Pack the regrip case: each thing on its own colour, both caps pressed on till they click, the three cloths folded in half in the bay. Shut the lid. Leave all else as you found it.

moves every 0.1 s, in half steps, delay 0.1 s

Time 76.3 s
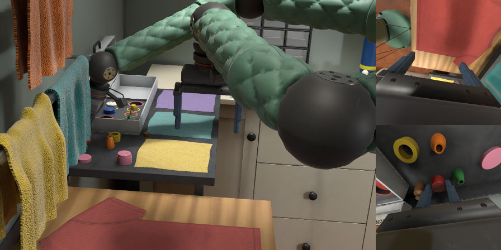C521 R430672656474597503491500400034e551576709 L513617541500600500400500510110e546562419

R502496499500502500497
R503496500500500500497
R503498500500500500497
R503498500500500500497
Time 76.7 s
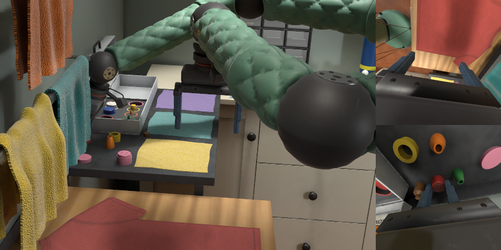C521 R430672656474597503490500400032e551576709 L513617541500600500400500510110e546562419

R503496500500500500497
R503496500500500500497
R503496500500500500497
R503486500
R503464500500500500497e493490488
R503444500
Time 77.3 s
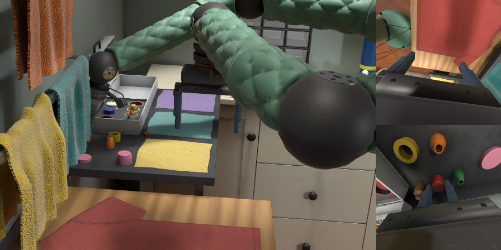C521 R430671656475597503491500400031e552574710 L513617541500600500400500510110e546563419

R500438500
R513446503
R534460503500500500497
R550472508e518490522
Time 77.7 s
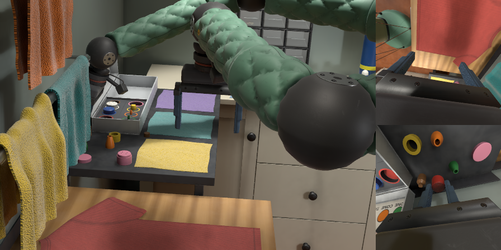C521 R430661656474597503490500400031e553570711 L513617541500600500400500510110e546563419

R553474508e522486524
R541478528e522494524
R526490564e524508527
R513494592e526514528
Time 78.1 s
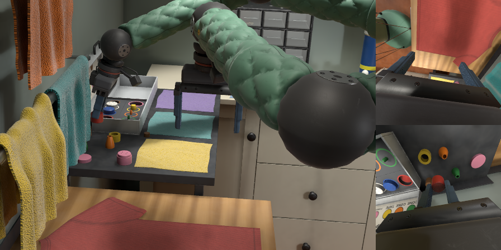C521 R440656660474597503491500400031e562566721 L513617541500600500400500510110e546562419

R508498599e523518525
R508502586e518516519
R507510566
R506516539
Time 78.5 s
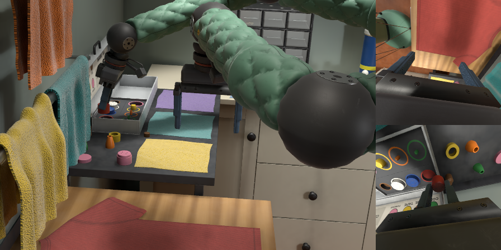C521 R442657679474597502491500400031e568567728 L513617541500600500400500510110e546562419

R504520517
R503512500
R502504496
hold
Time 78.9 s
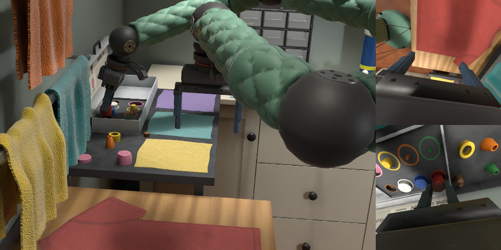C521 R442660683475597503491500400031e569569728 L513617541500600500400500510110e546562419

hold
hold
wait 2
R500496497
hold
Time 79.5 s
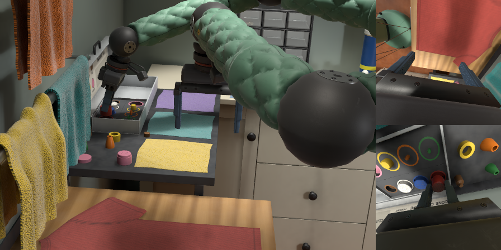C521 R442661683475597503490500400031e569569728 L513617541500600500400500510110e546562419

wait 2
R503496497
R503500497
R503506497
R503510497
R502512499
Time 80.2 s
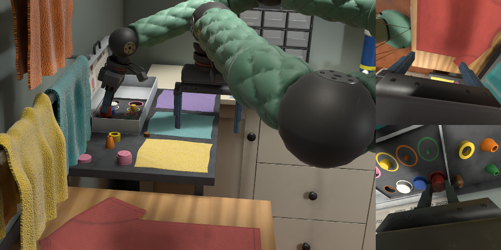C521 R442661683475597503490500400031e569570728 L513617541500600500400500510110e546562419

R502512499
R502508499
R502500499500500500509
hold
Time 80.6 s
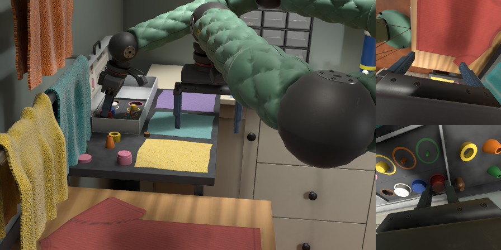C521 R442665683475597503490500400031e568571728 L513617541500600500400500510110e546562419

hold
hold
hold
hold
R509476495
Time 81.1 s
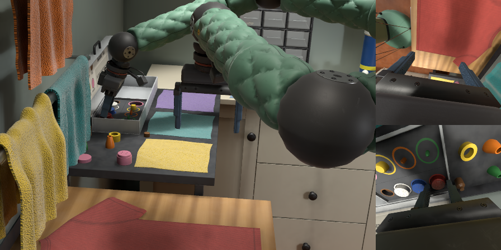C521 R442664683475597503490500400040e568571728 L513617541500600500400500510110e546562419

R514458491500502503497e497486497
R508460481501508507500
R500482469503516510497
R496498460503520513500
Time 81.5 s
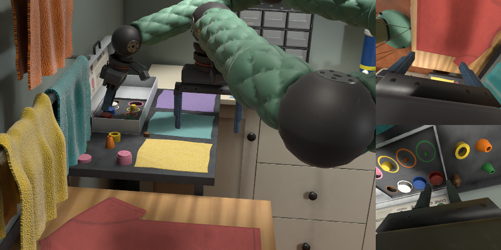C521 R443659680472596504487500401034e570568729 L513617541500600500400500510110e546562419

R494500461504522515497
R495498463504520515500
R494496464503520513500e468500470
R486498467503520513500
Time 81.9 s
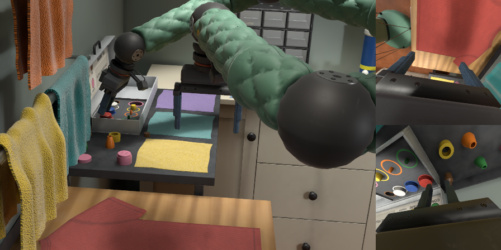C521 R441659672463592511472501404031e567567727 L513617541500600500400500510110e546562419

R476500473504522515500
R473504476506522513500
R474506477506520513500
R481508487505512509500
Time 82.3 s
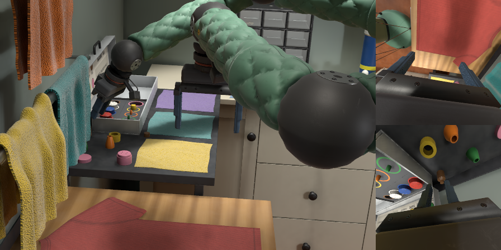C521 R436660667457588520457500410031e562567721 L513617541500600500400500510110e546563419

R489512499
R494514505
R495514504
R497506503
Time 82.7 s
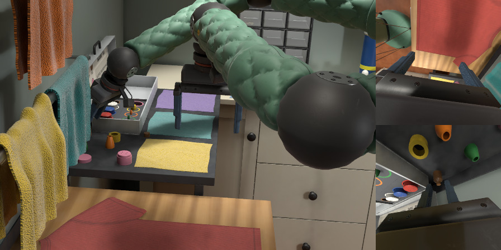C521 R434663666456587523454500411031e559569718 L513617541500600500400500510110e546563419

hold
hold
hold
R498506504
R492516506e479516478
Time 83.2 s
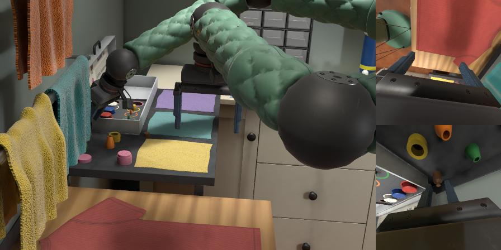C521 R433664666456587523454500411031e558570717 L513617541500600500400500510110e546563419

R491522508
R489518506
R492520506
R492516506
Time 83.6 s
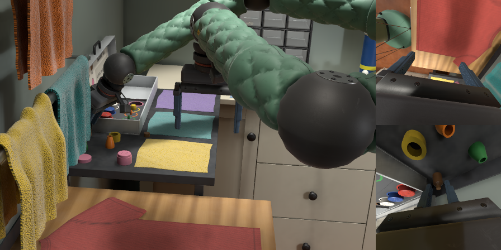C521 R430669668456587523454500411031e556572715 L513617541500600500400500510110e546562419

R495508504
R500502500
hold
R503496500500502500497
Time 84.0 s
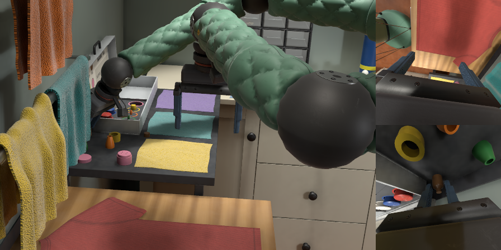C521 R429671668456587523454500411031e556573715 L513617541500600500400500510110e546562419

hold
R502496499500500500500
R502498499500500500497
hold
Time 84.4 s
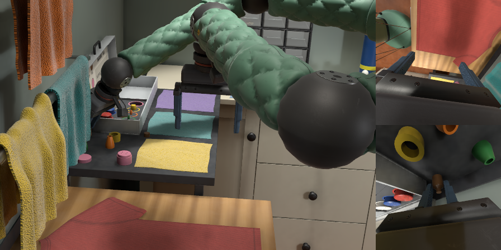C521 R429671668456587523454500411025e556573715 L513617541500600500400500510110e546562419

R503498500500500500497
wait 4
R510482497
R516468492
R520458489e502484499
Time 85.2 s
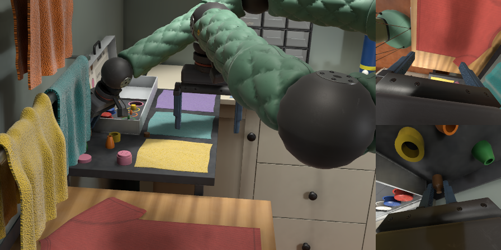C521 R430671668456587523454500411025e556573715 L513617541500600500400500510110e546562419

R521460491e496486495
R521460491e497490497
R522458492500498500500e500488500
R534458501500492500500e514486514
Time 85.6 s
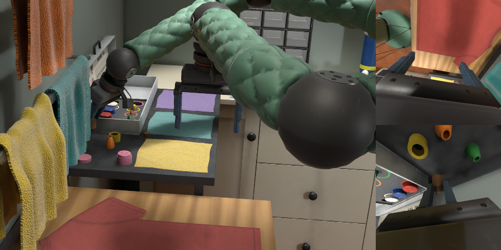C521 R434662666456587523454500411025e559567718 L513617541500600500400500510110e546563419

R541452516500484500500
R535466546500482500500
R520486569500484500500
R510498582500484500500e532510530
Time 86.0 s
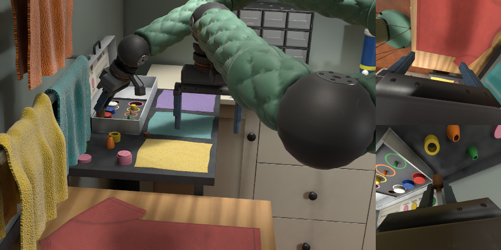C521 R440655670454587519462500408025e566564725 L513617541500600500400500510110e546562419

R506498583500484500500e529508526
R507496582500486500500e527512524
R509496581500486500500e526516523
R510496582500486500500e525516521
